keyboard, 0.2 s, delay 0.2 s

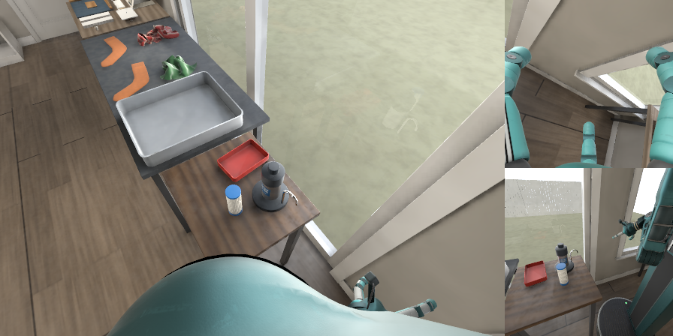R 329 650 52, 77 58 27, 51 -30 -81, 144, tips 0 -81 153, 69 40 153, -69 40 153. Base. Head -14 55. Camera 875, 0 82 57, 100 0 0

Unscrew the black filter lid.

> a27 r9 w38 i4 j5 x31 thumb 0 3 0 index -6 -3 0 middle 6 -3 0
